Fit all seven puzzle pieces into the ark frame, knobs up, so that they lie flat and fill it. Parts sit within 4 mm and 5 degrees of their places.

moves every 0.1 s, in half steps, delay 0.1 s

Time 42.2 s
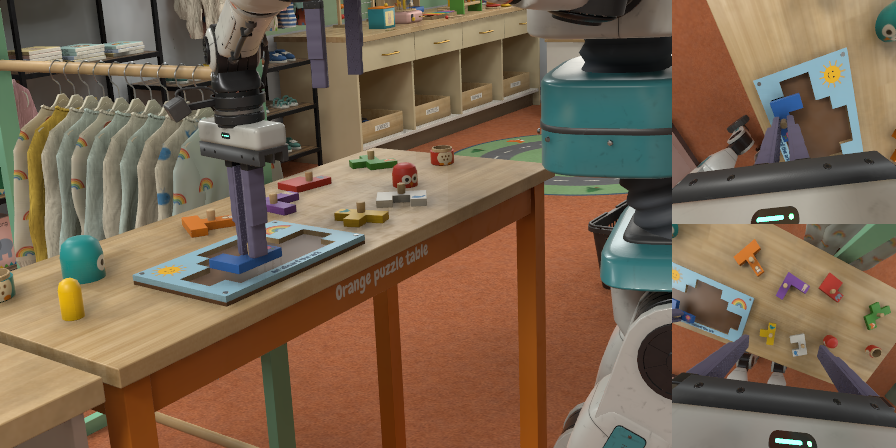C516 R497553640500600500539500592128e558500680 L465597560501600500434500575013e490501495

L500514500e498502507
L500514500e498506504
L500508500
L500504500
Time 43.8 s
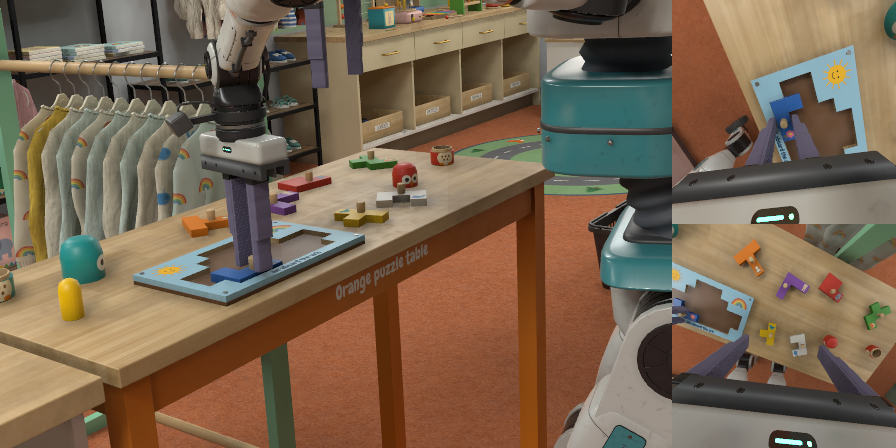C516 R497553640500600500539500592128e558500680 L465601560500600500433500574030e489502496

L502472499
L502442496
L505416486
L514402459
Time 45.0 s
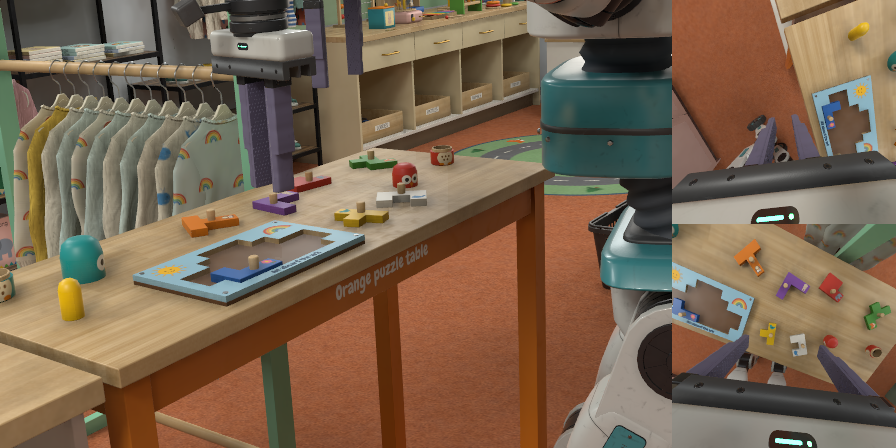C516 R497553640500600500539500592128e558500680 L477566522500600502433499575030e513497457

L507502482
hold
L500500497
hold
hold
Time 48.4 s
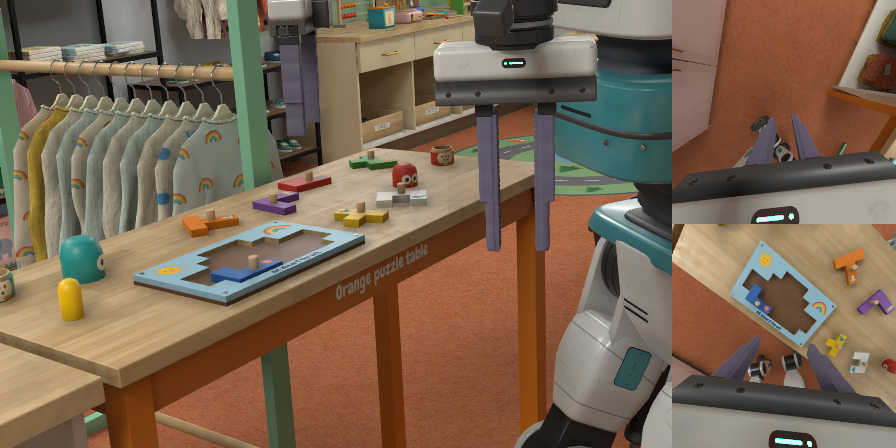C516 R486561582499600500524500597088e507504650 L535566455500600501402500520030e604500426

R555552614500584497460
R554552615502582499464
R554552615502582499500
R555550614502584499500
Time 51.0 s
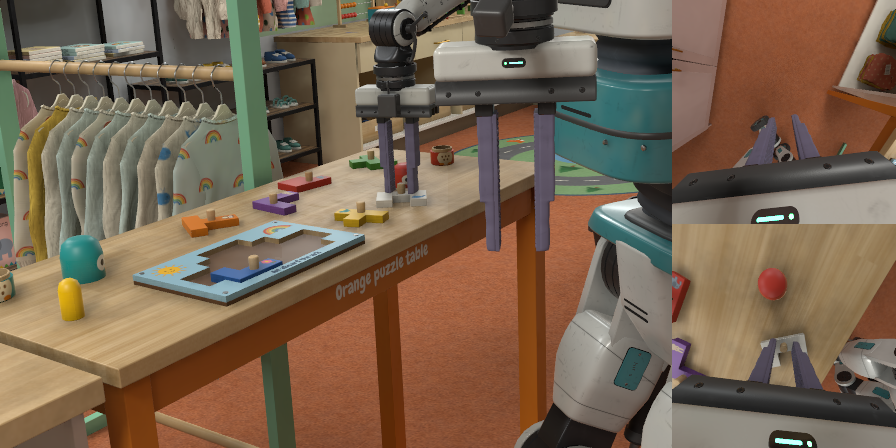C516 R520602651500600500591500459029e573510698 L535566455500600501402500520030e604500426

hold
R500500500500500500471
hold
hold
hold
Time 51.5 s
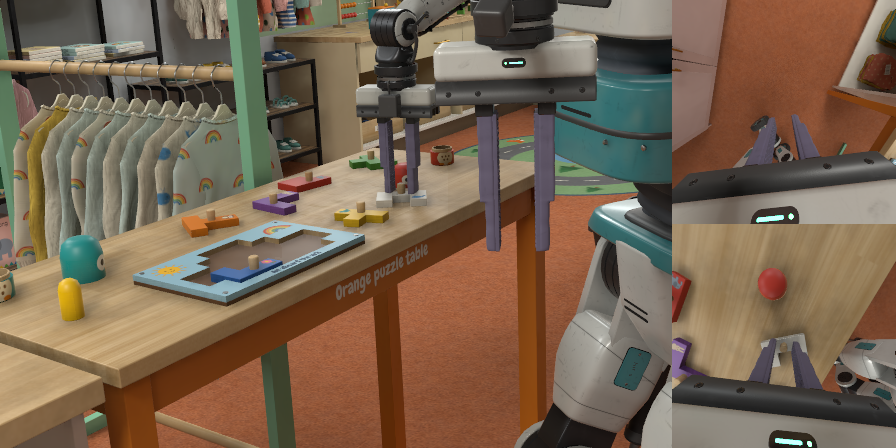C516 R520602651500600500591500459024e573510698 L535566455500600501402500520030e604500426

hold
hold
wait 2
R500486500
R499468498500498500500
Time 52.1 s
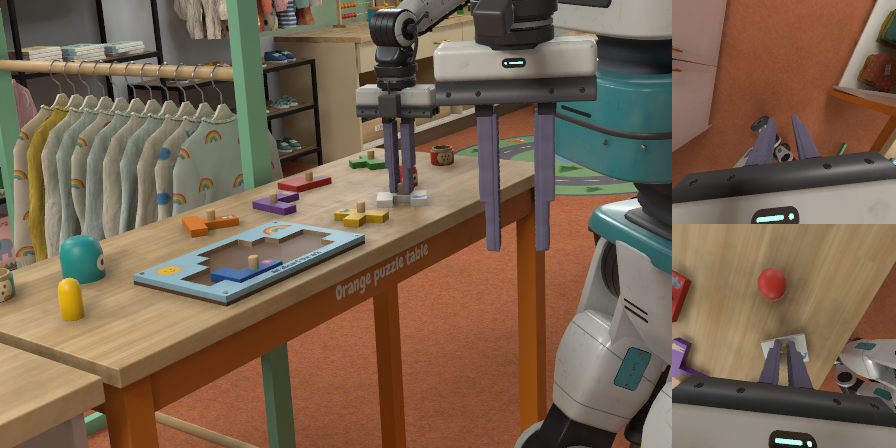C516 R520602651500600500591500459012e573510698 L535566455500600501402500520030e604500426

R489444486500494500500
R474430467500490500500
R452446438502482499500
R434474415500474497500
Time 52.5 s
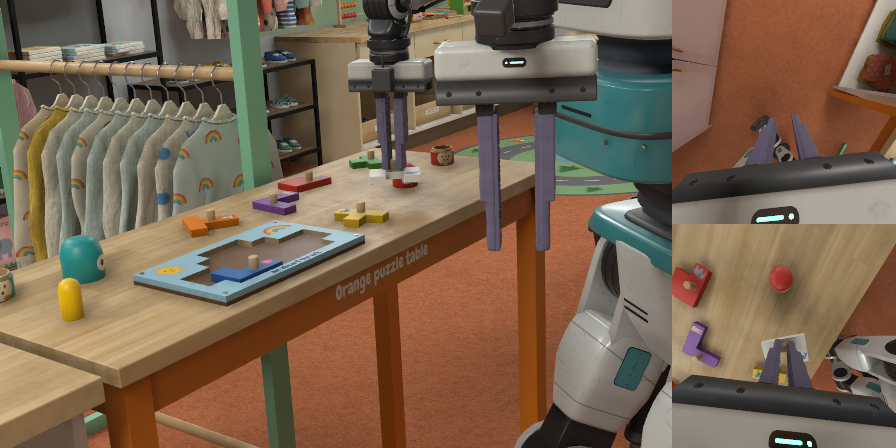C516 R516590646499600500593501464012e572510697 L535566455500600501402500520030e604500426

R423492400500468500500
R419498396498468501500e364512446
R421500394498468501500e372504432
R419500396498466501500
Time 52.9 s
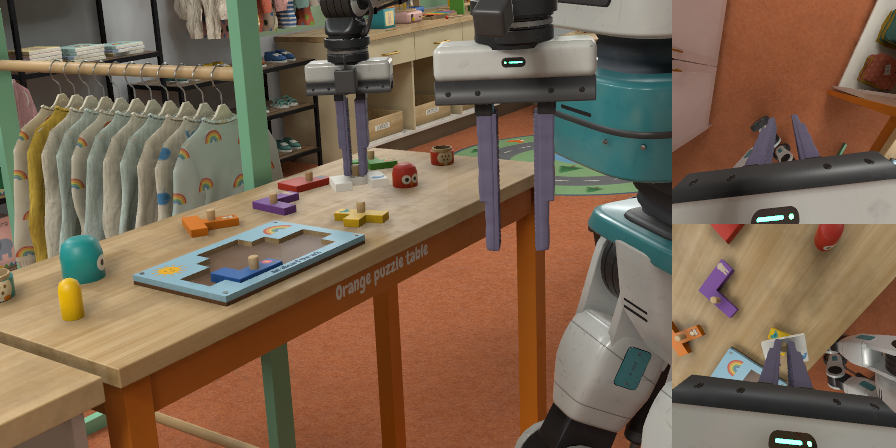C516 R499588625501600500599499487012e543513689 L535566455500600500402500520030e604500426

R419500396500466503500
R419500393500466503500
R419500393498466501500
R419500396498468501500
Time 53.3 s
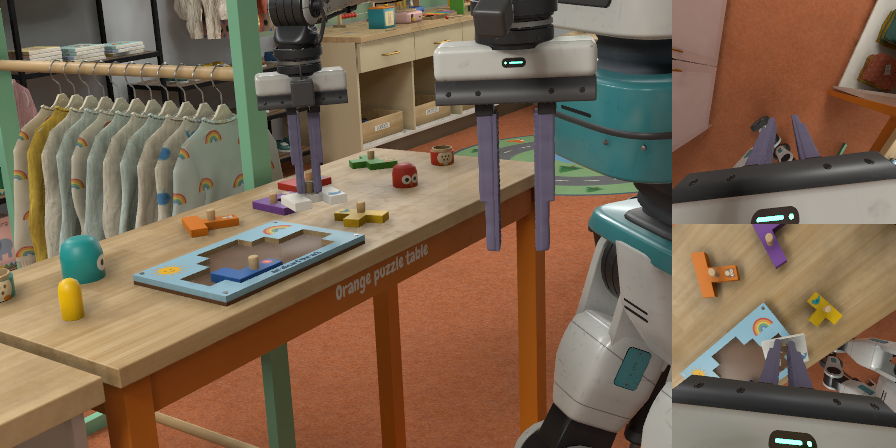C516 R481588602500600501599499513012e519514670 L535566455500600500402500520030e604500426

R419500396500468503500
R419500396498466504500
R420500400497468502500
R425504406498470501500
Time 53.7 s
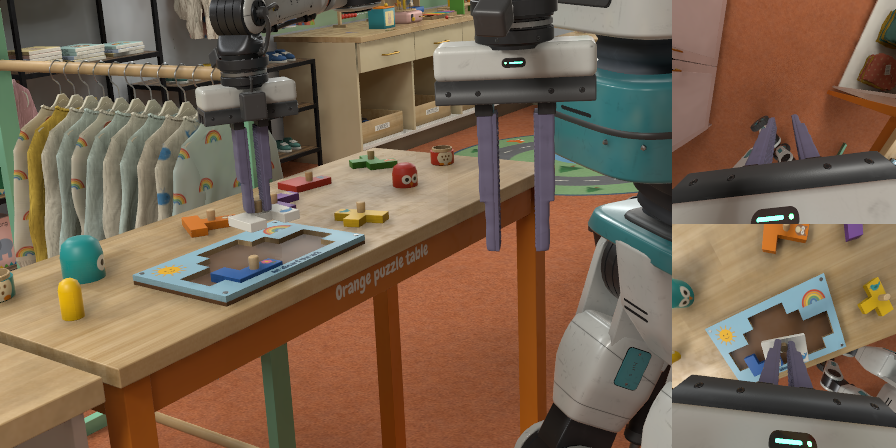C516 R464588579501600500593499537012e505516645 L535566455500600500402500520030e604500426

R438514424500476503500
R453520443500482503500
R470520468498488504500
R485516487
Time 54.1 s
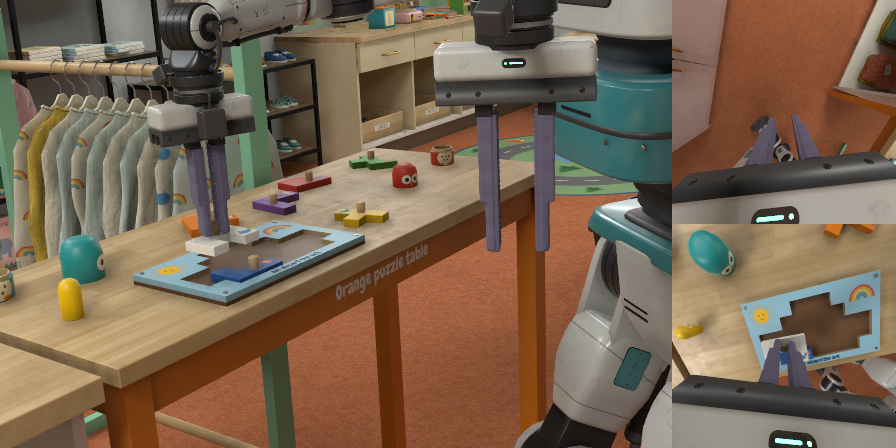C516 R451591563500600500585500552012e501518620 L535566455500600501402500520030e604500426

hold
R497502500500500500500
hold
hold
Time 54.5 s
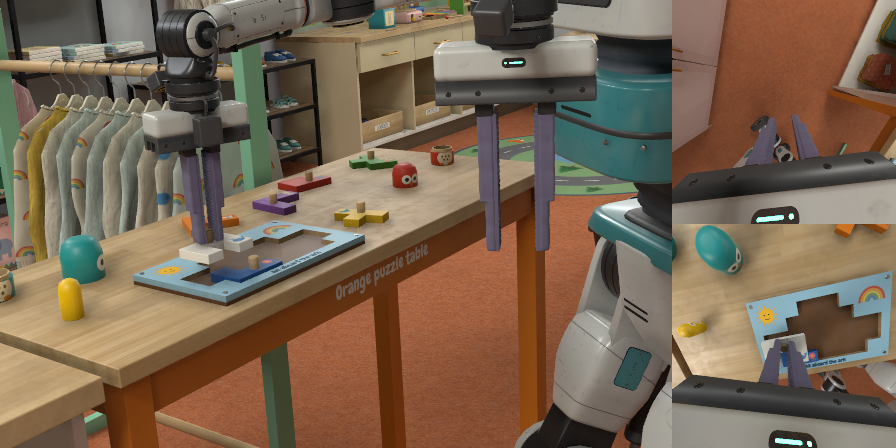C516 R451592563499600500585501552012e501518619 L535566455500600501402500520030e604500426

hold
R498510501
R496518501
R494524499500498500500
R497526500
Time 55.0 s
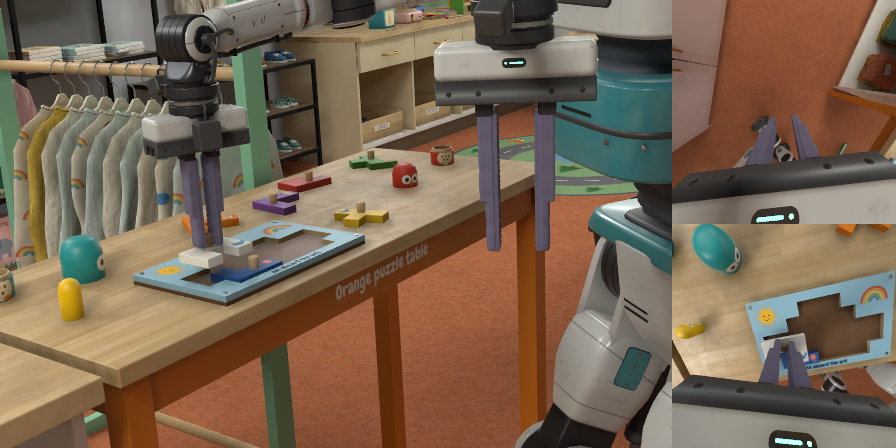C516 R450594563500600500585500552012e501519618 L535566455500600501402500520030e604500426

R500524500
R500520500
R500516500
R500514500
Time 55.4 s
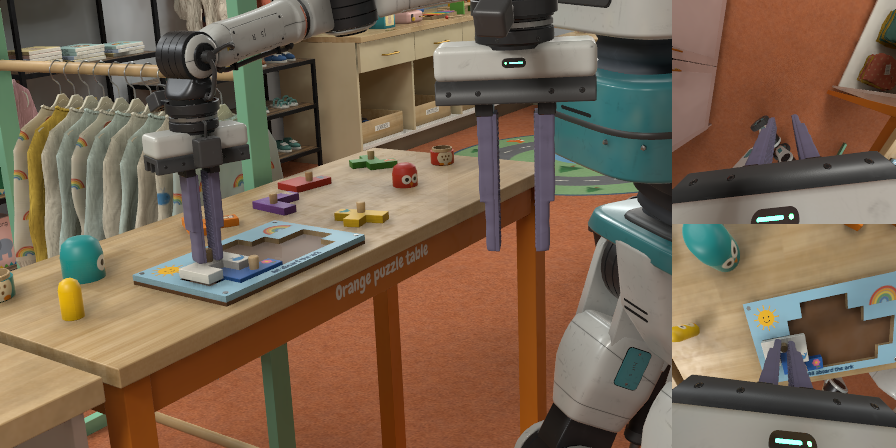C516 R450599563499600500585501553012e501522617 L535566455500600501402500520030e604500426

R500508500
R500504500
hold
hold
R500502500500500500517
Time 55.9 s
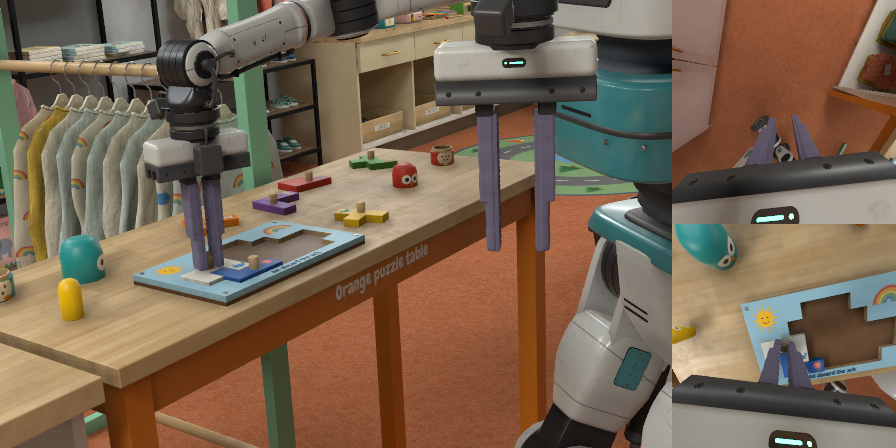C516 R450601563500600500585500553012e501523617 L535566455500600501402500520030e604500426

hold
hold
hold
hold
hold
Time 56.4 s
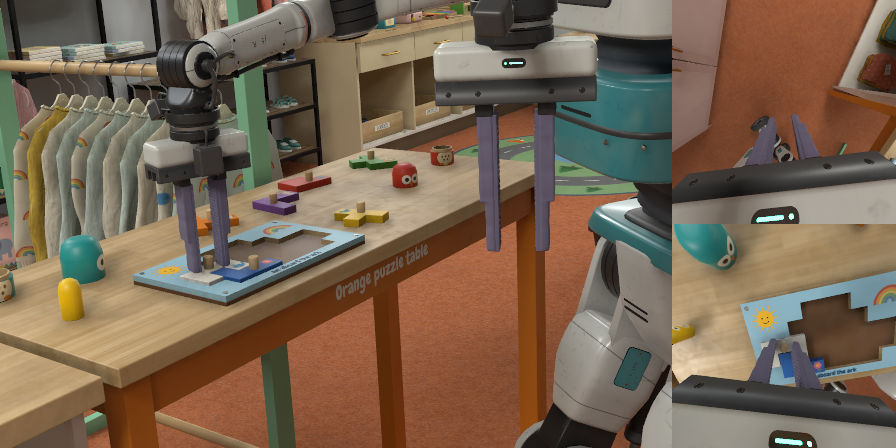C516 R450601563500600500585500553029e501523617 L535566455500600501402500520030e604500426

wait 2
R500486500
R501472502500502500500
R510458513500508500500
R523454530500516500500
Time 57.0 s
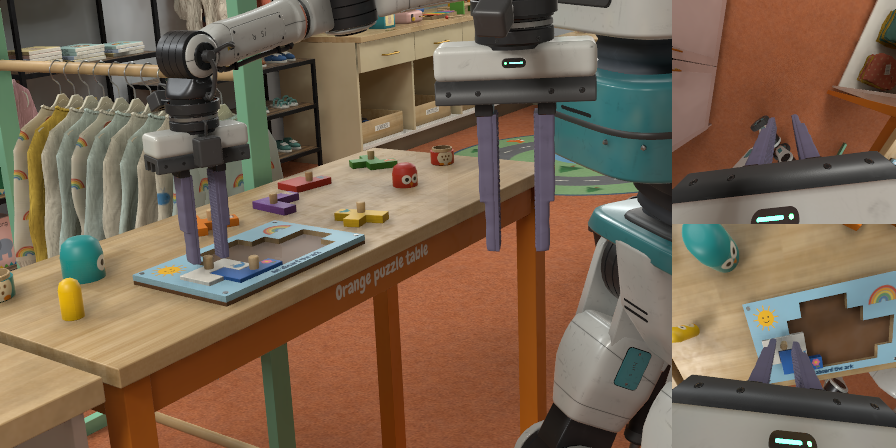C516 R450597563499600500585500552029e501521618 L535566455500600501402500520030e604500426

R544468557500528500500
R565488581500542500500
R578500597500550497500e528490628
R582502603500552497500
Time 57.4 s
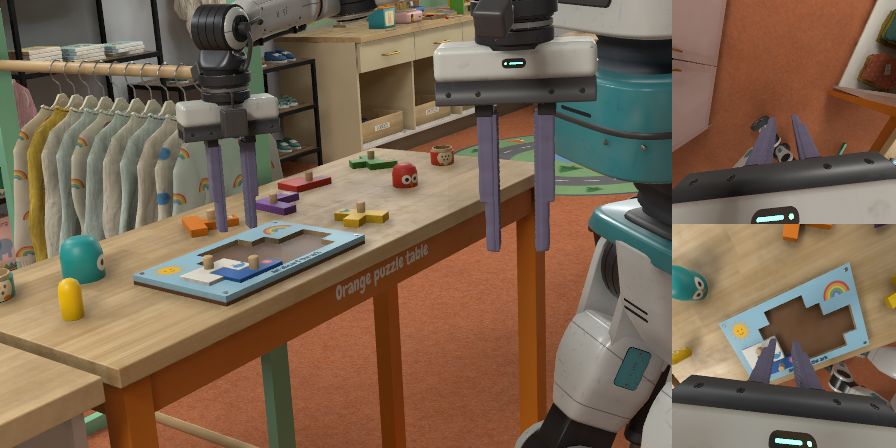C516 R461592577498600500596502529029e502518636 L535566455500600501402500520030e604500426

R584500602500552497500
R584502602500554497500
R584502605500554497500
R584502605500554497500
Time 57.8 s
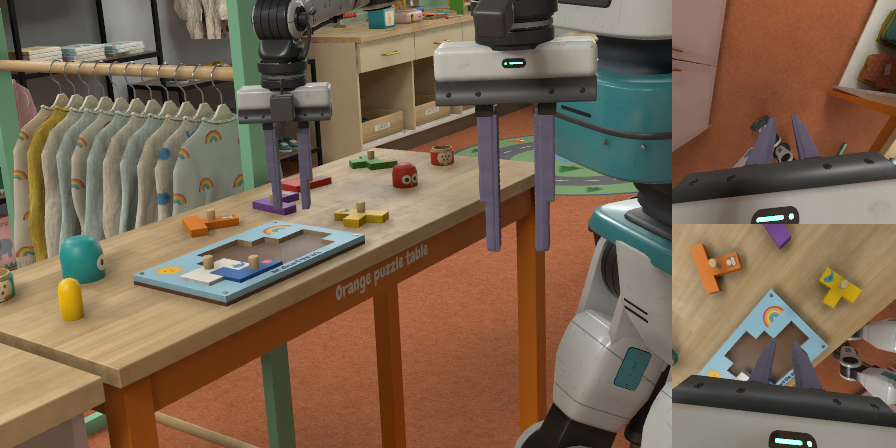C516 R479592599499600500599501490029e513516662 L535566455500600501402500520030e604500426

R582502599500552497500
R575506591500548497500
R560516575500540497500
R546524556500530497500
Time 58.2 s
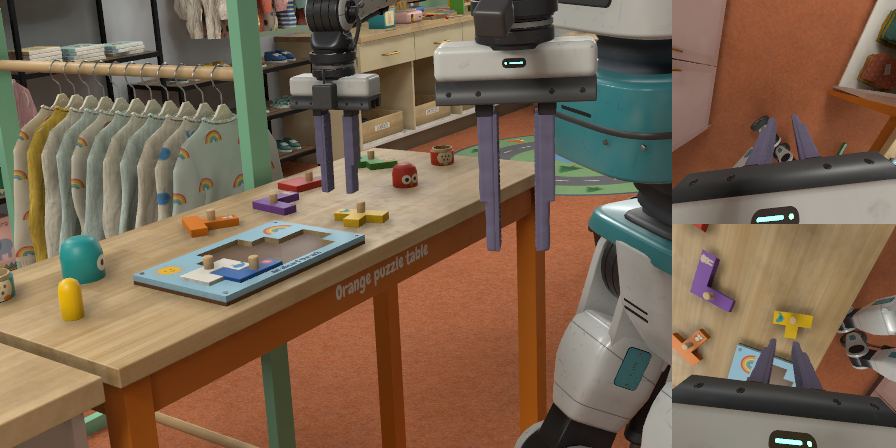C516 R496592619499600500589501454029e532515682 L535566455500600501402500520030e604500426

R527522535502516499500
R513516517502508499500
R505508506
hold
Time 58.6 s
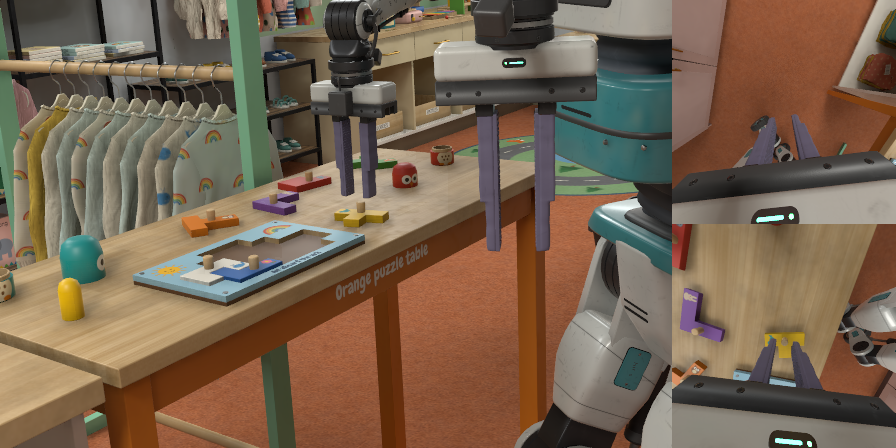C516 R502596626500600500583500444029e541515688 L535566455500600501402500520030e604500426

hold
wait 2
R500512500
R501524502
R501528502
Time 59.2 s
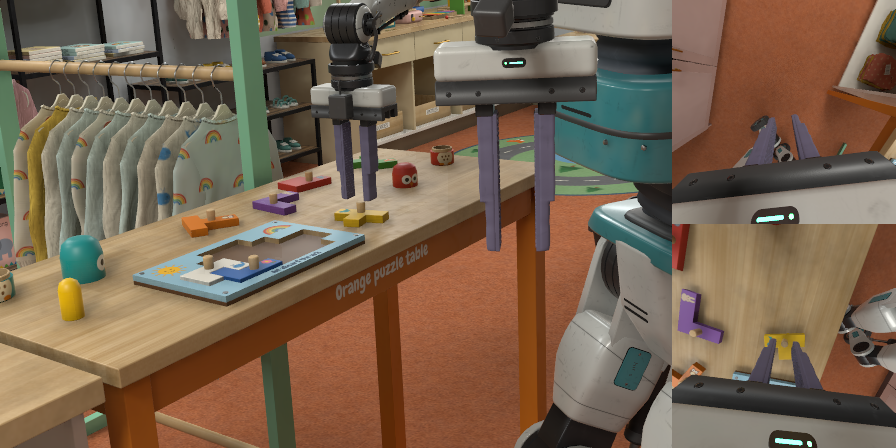C516 R502598626500600500583500444029e541516688 L535566455500600501402500520030e604500426

R500522500
R500514500
R500508500
hold
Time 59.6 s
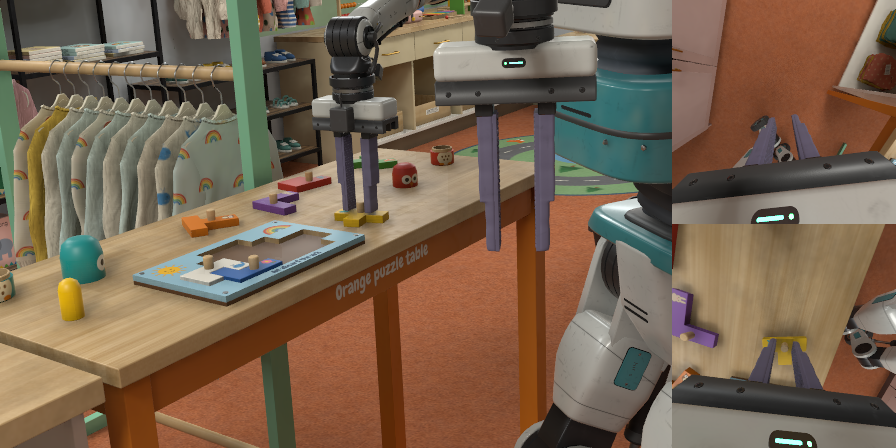C516 R502602626500600500583500444029e540517688 L535566455500600501402500520030e604500426

hold
R500500500500500500471
hold
hold
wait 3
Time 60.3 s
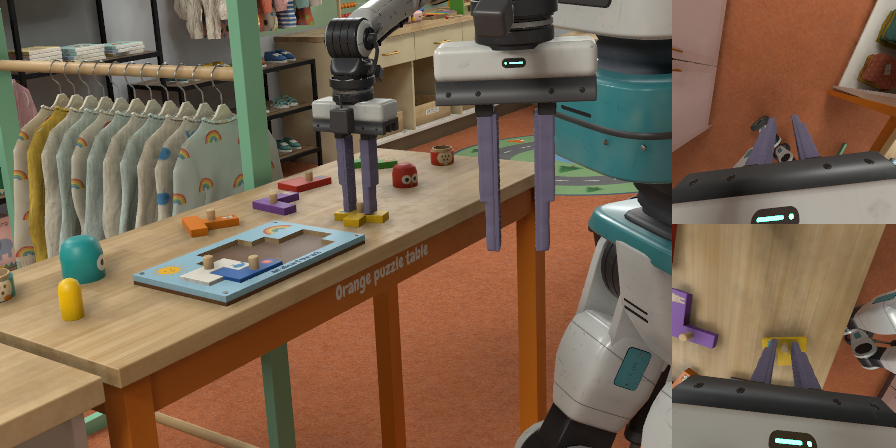C516 R502603626500600500583500444015e540517688 L535566455500600501402500520030e604500426

hold
hold
R500486500
R498468497
R486444485500502500500
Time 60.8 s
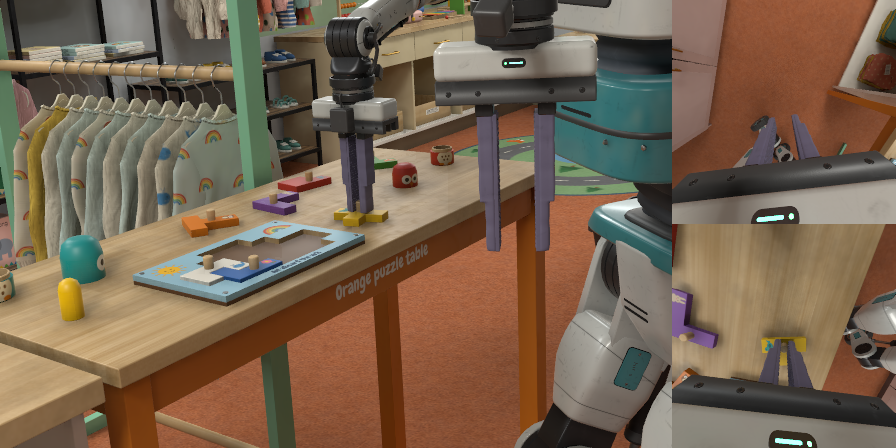C516 R502602626500600500583500444013e541517688 L535566455500600501402500520030e604500426

R472430471500504500500e469484483
R446446446500508500500e435486459
R424474425500512500500e413496436
R411490412500512500500e406504418
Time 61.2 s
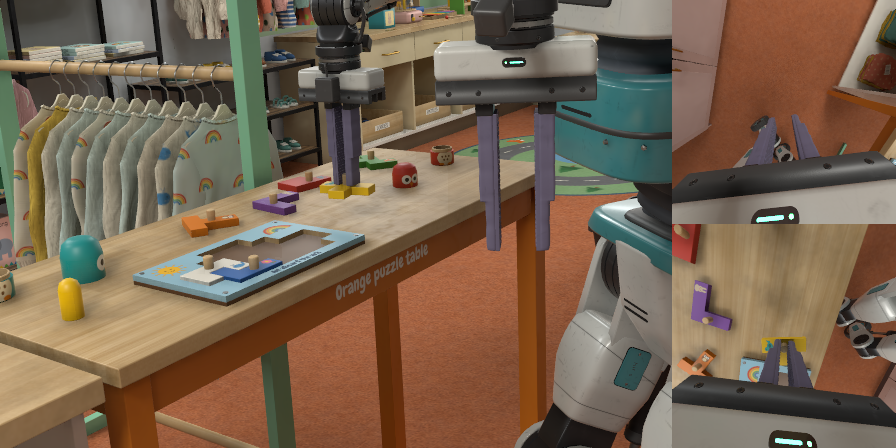C516 R495589620500600500581500442013e534514684 L535566455500600501402500520030e604500426

R408496407500512500500
R406500408501514502500
R406502408500514503500
R410502410498514504500
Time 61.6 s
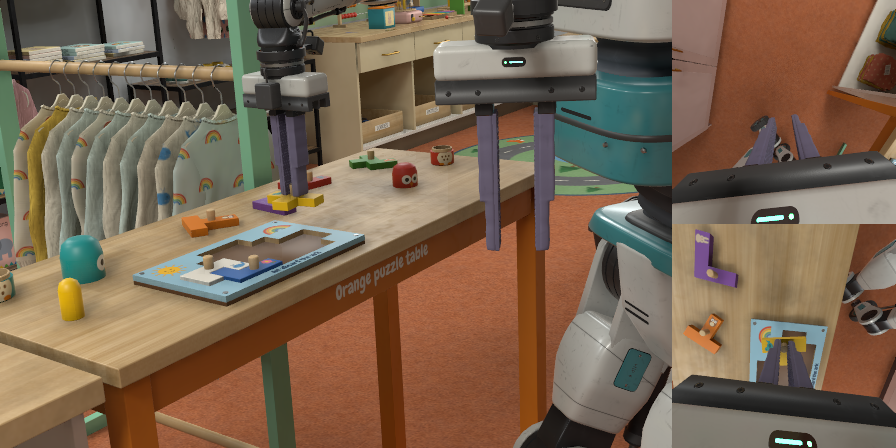C516 R475588600501600501575500434013e514515663 L535566455500600501402500520030e604501426

R415504417498512504500
R430512433500510503500
R446522450500508503500
R468522472
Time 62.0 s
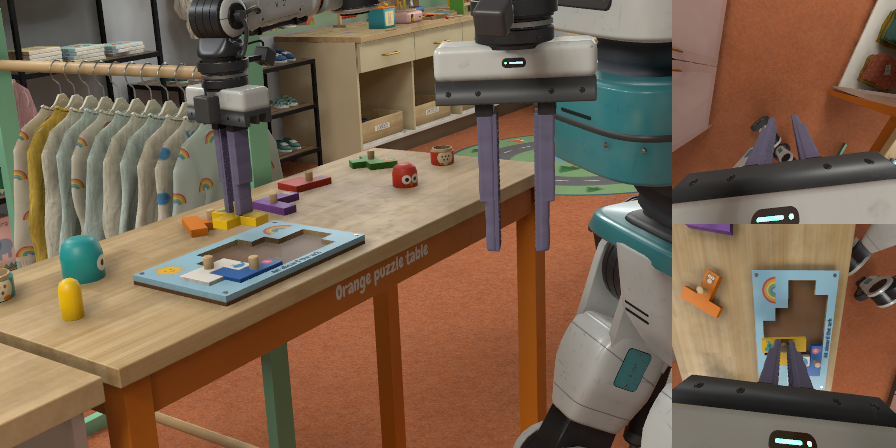C516 R458589582501600501569500427013e503517641 L535566455500600501402500520030e604501426

R483516488
R493508498
R497504500500502500500
hold
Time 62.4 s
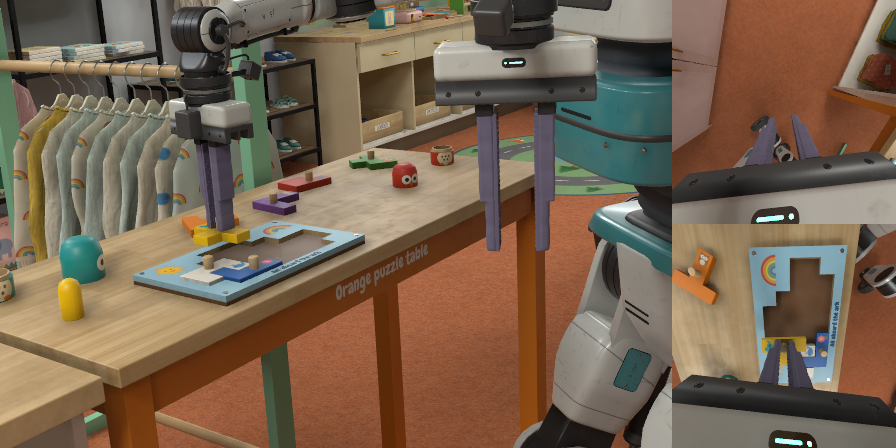C516 R453592578500600500567500426013e502518635 L535566455500600501402500520030e604501426

R500500500500500500500
hold
hold
R501508502
R501516502500502500500
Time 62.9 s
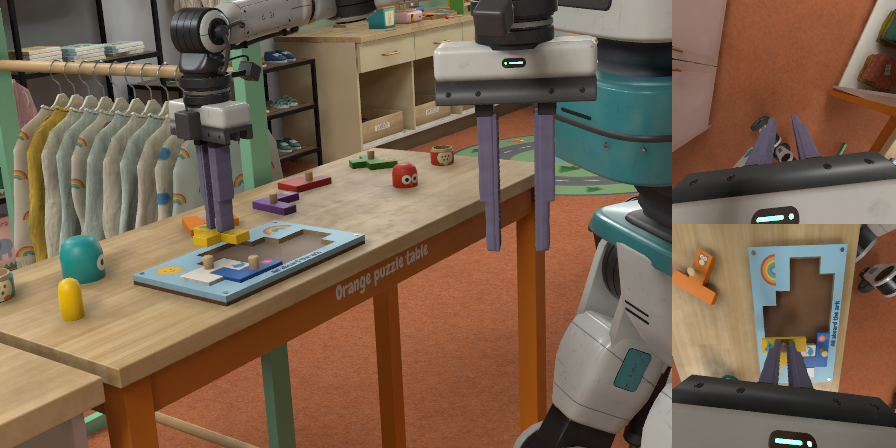C516 R453593578500600500567500426013e502519635 L535566455500600501402500520030e604501426

R500524500
R500526500
R500524500
R500520500
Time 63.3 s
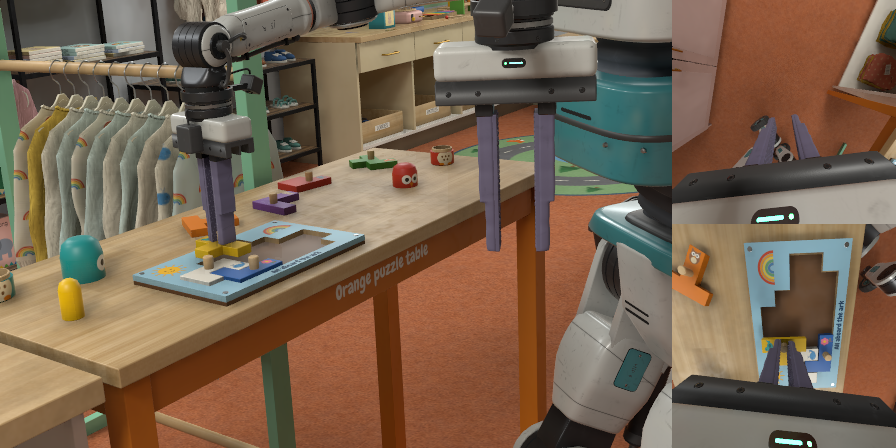C516 R453598578500600501566500425013e502521634 L535566455500600501402500520030e604501426

R500516500
R500514500
R500508500
R500504500
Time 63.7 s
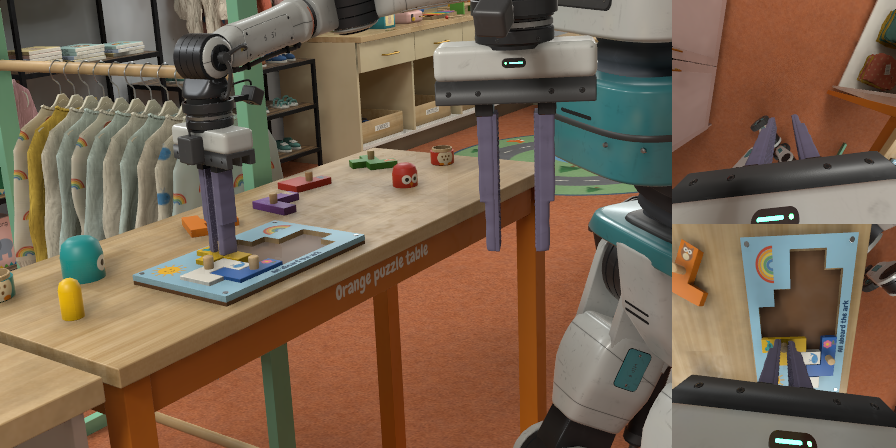C516 R453601578500600500566500425013e502522634 L535566455500600501402500520030e604501426

hold
hold
R500502500500500500517
hold
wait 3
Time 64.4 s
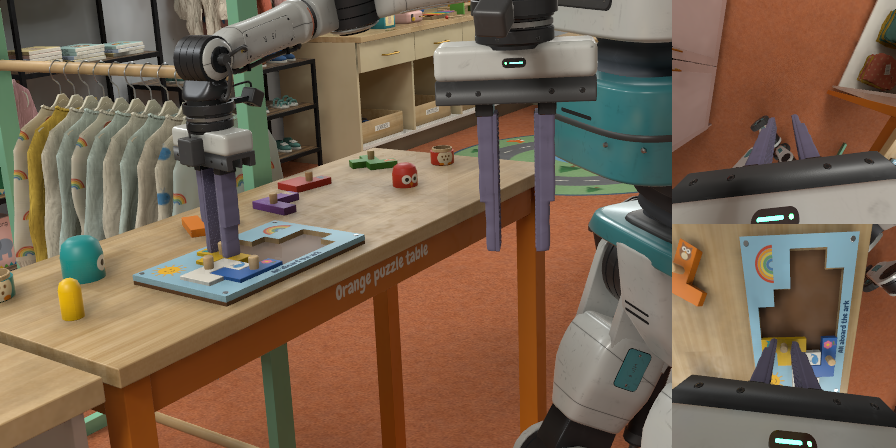C516 R453601578500600500566500425030e502523634 L535566455500600501402500520030e604501426

hold
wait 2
R500486500
R500472503
R497458515500502500500
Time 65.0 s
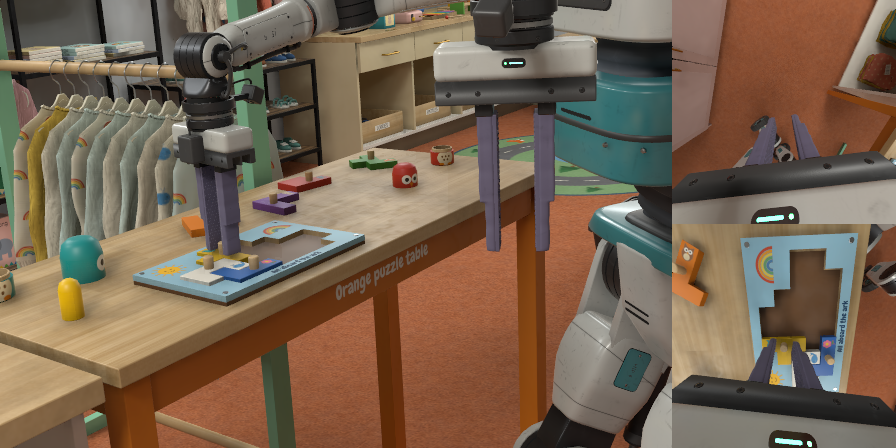C516 R453600578500600500566500425030e502522634 L535566455500600501402500520030e604501426

R491452535500504500500
R484466568500508500500
R478488598500512500500
R474500619499516498500
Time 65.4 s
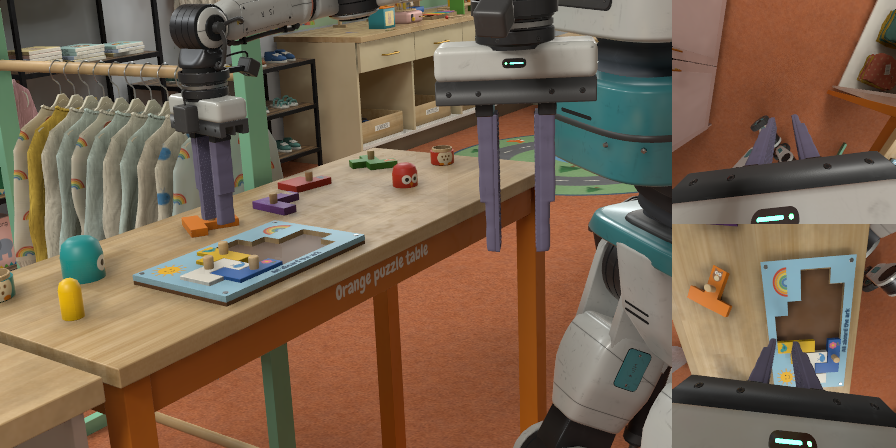C516 R451592589499600501563501422030e503518640 L535566455500600501402500520030e604501426

R473500625499516498500
R473502622500514500500
R473504612501514502500
R479514590500512500500e511500524
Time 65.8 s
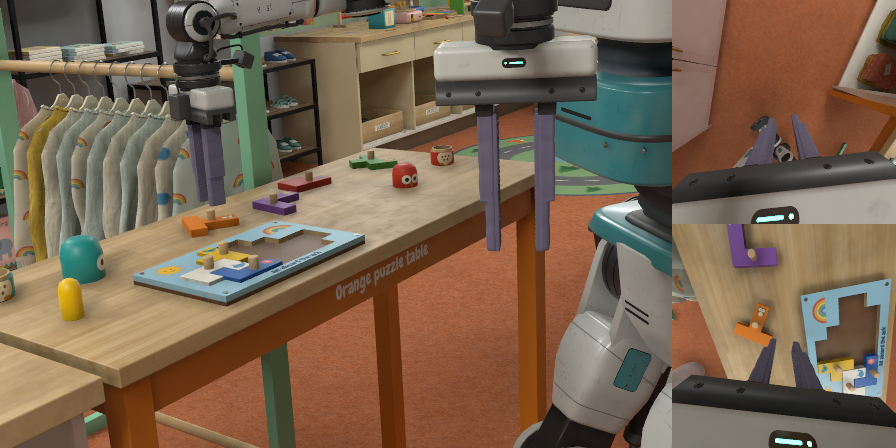C516 R445592616500600500554500416030e508518654 L535566455500600501402500520030e604501426

R486522567500508500500e505500514
R491522540503504500500
R495516519503502500500
R499508506
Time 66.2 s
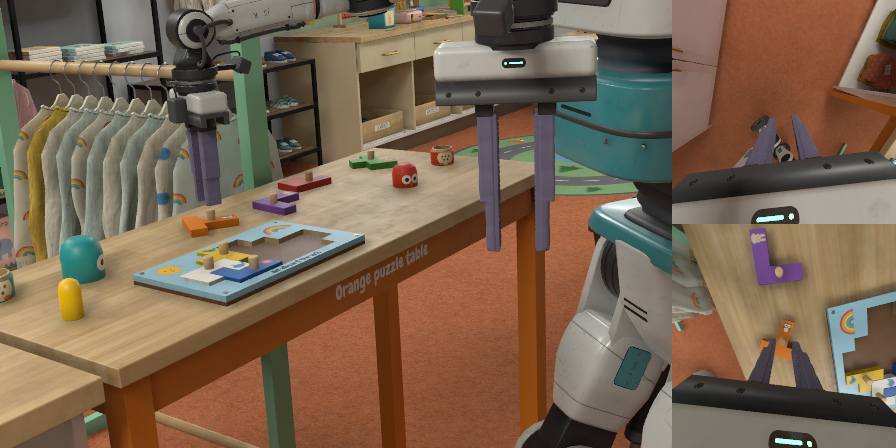C516 R442596628500600500549500413030e510518658 L535566455500600501402500520030e604500426

hold
hold
hold
hold
R500512500
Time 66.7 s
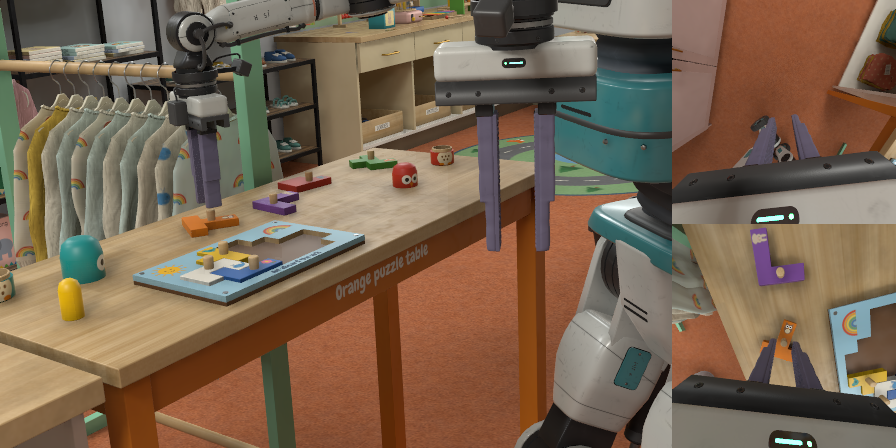C516 R442597629500600501549500413030e510519658 L535566455500600501402500520030e604500426

R501522502
R501526502
R500522500
R500516500
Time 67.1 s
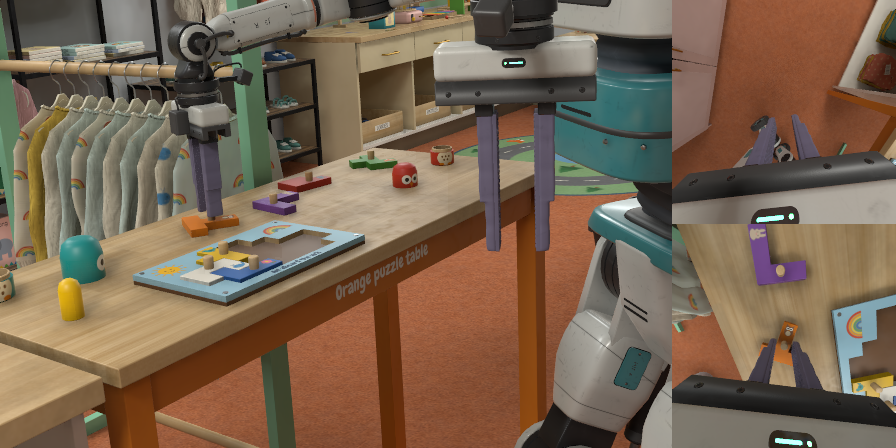C516 R442601629500600501549500413030e510520657 L535566455500600501402500520030e604500426

R500508500
hold
hold
R500500500498500501471
hold
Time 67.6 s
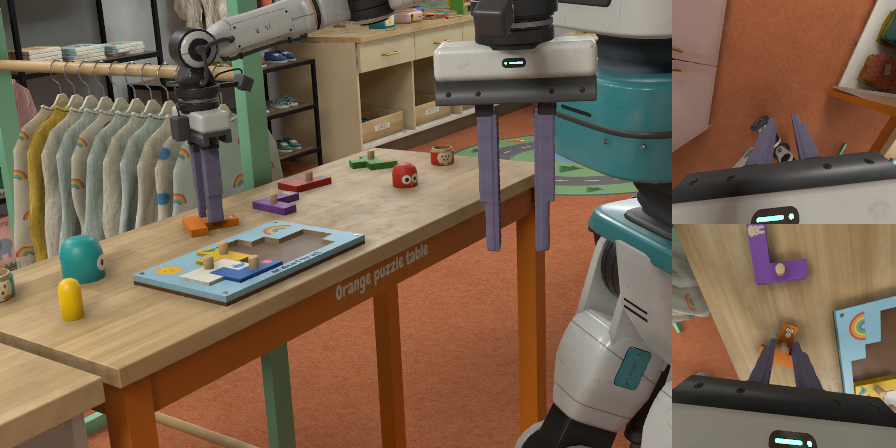C516 R442603629500600501549500413030e510521657 L535566455500600501402500520030e604500426

hold
hold
hold
hold
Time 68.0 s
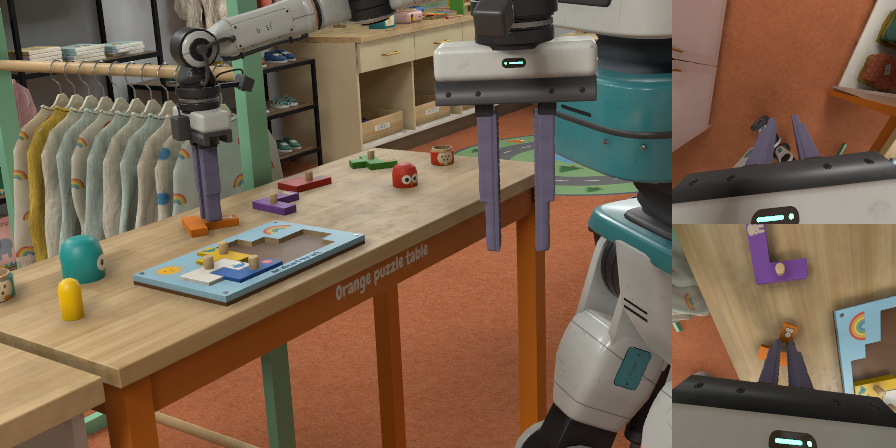C516 R442603629500600500549500413013e511521657 L535566455500600501402500520030e604500426

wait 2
R500488500
R500470497
R503444490500490500500
R508430481502476499500
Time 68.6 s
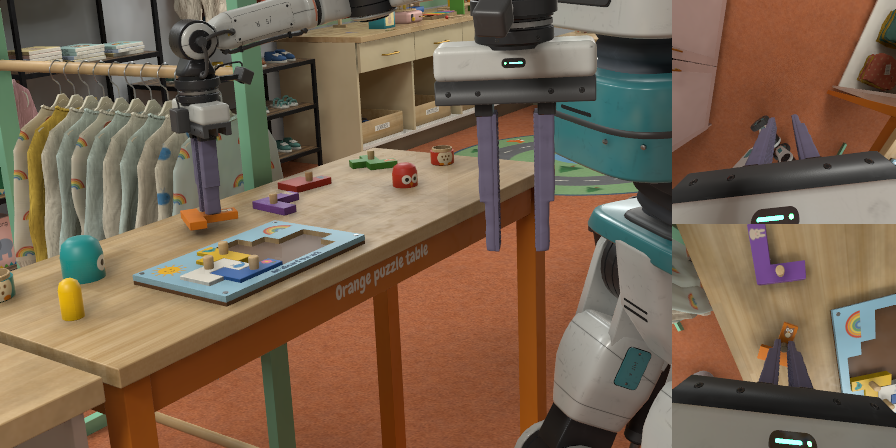C516 R442596628499600500551500414013e511519659 L535566455500600501402500520030e604500426

R516444462502454499500
R524470446500434500500
R527490436499422498500
R527496434499416498500
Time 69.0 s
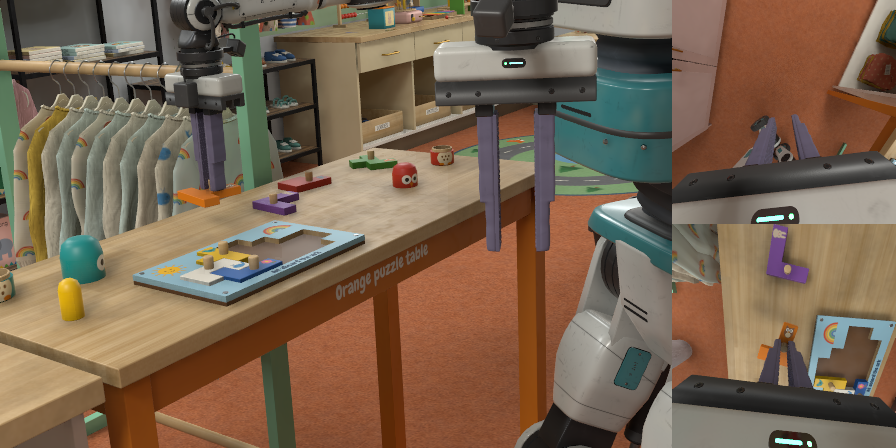C516 R446588620499600500579501439013e511516659 L535566455500600501402500520030e604500426

R529500430499414498500
R530500431500414500500
R530500431500416500500
R529500432500416500500
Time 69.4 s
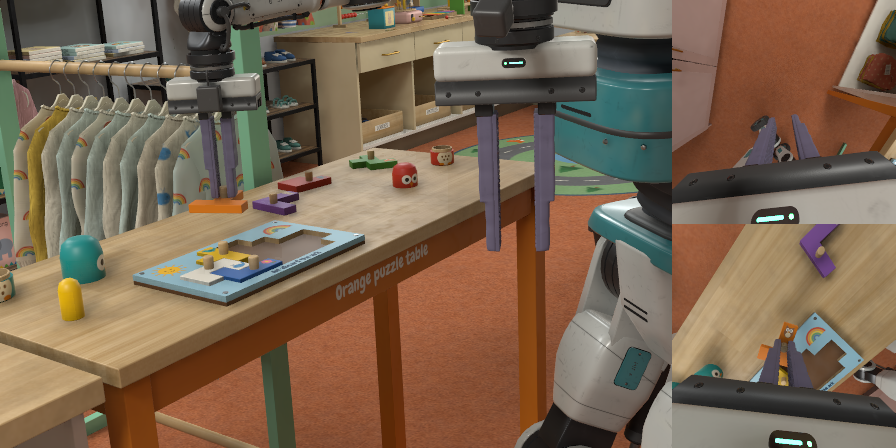C516 R452588604500600500600500499013e509516655 L535566455500600501402500520030e604500426

R529500432499414498500
R529502432499416498500
R528502435499420498500
R525504440500424500500e488494469
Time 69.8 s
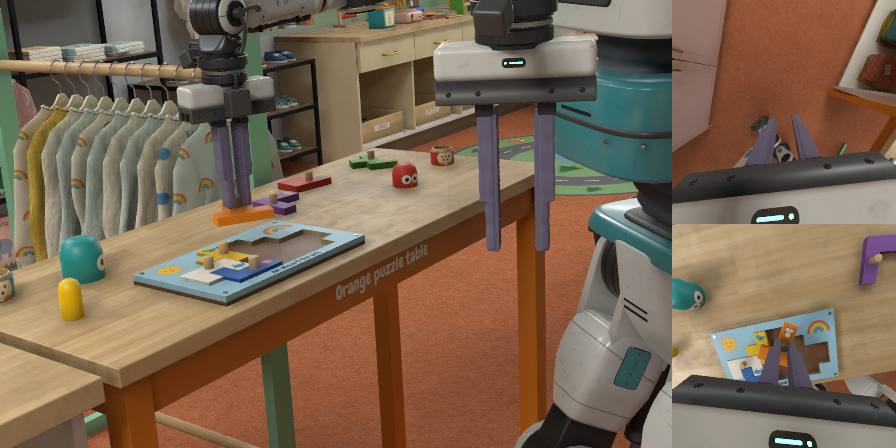C516 R459588590500600500581500559013e506516649 L535566455500600501402500520030e604500426

R520512451500438500500
R516518465500456500500
R510518480499474498500
R503512490497488500500
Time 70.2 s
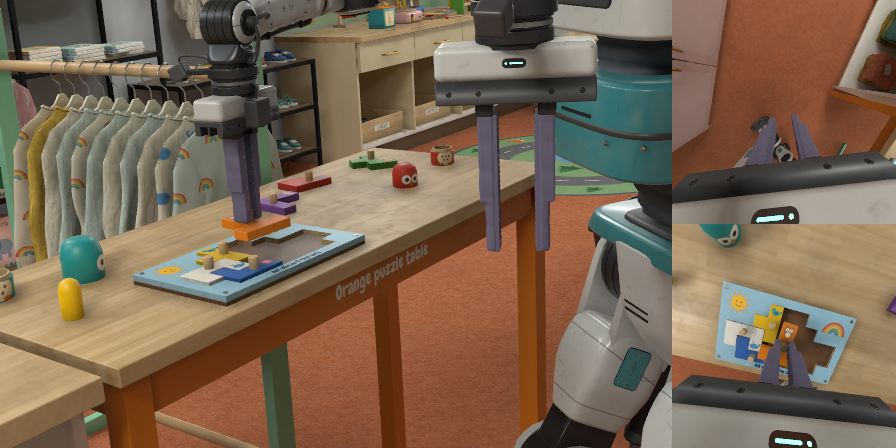C516 R463591580500600500550500587013e504516643 L535566455500600501402500520030e604500426

R500506497498496501500
hold
hold
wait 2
R500508500
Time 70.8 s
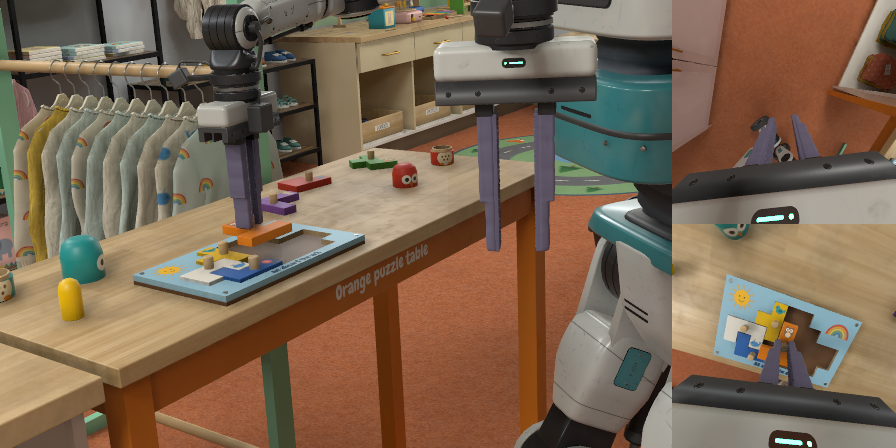C516 R463592579500600499547501588013e504517642 L535566455500600501402500520030e604500426

R500516500
R500524500
R500526500
R502524499
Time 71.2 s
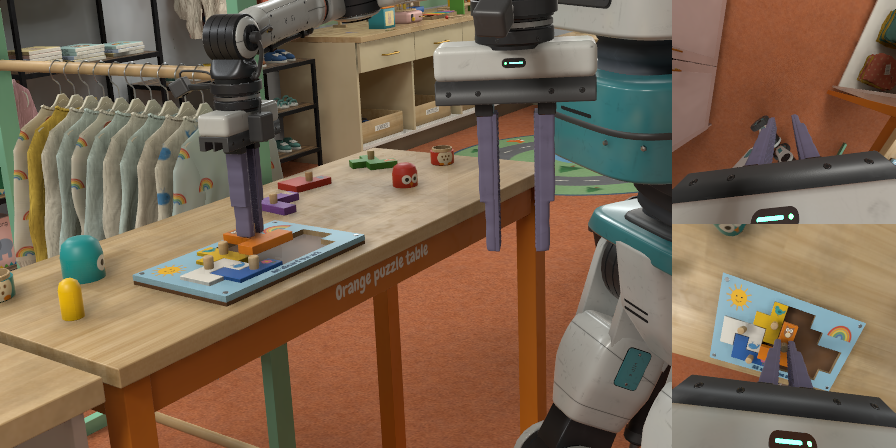C516 R463596579500600500547500588013e504519642 L535566455500600501402500520030e604500426

R500520500
R500516500
R500512500
R500508500
